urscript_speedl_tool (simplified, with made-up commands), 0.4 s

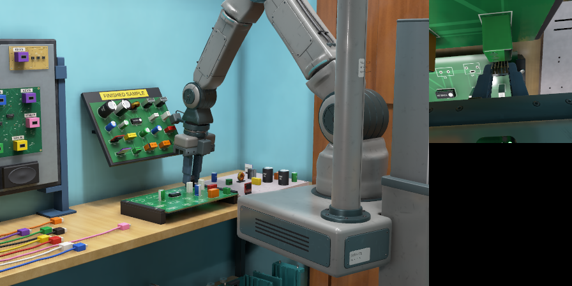R -61 366 1749, -10 99 9, 66 0 75, 23. Base. Camera 407, 0 15 99, 100 0 0

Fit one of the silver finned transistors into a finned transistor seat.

speedl(in_tool([0.000, 0.000, -0.003, 0.00, -0.01, 0.00]), a=5)
rq_move(167)
set_base([0.000, 0.000, 0.000])
